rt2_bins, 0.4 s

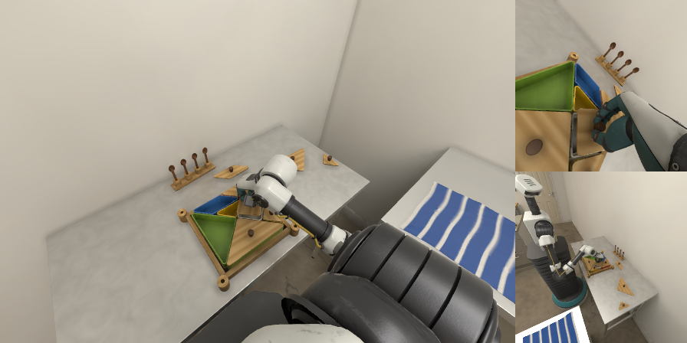R 387 -302 951, -3 -3 -100, 98 20 -4, 10, tips 15 32 124, 23 56 125, 7 58 126, -10 43 56, -22 42 51. Base. Head -40 46. Camera 54 -56 1530, 53 -44 -72, -64 -77 0

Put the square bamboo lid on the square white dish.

0 124 128 120 126 124 125 255 128 128 128 128 128 128 128 128 128 128 128 128 128 128 128 128 128 128 128 128
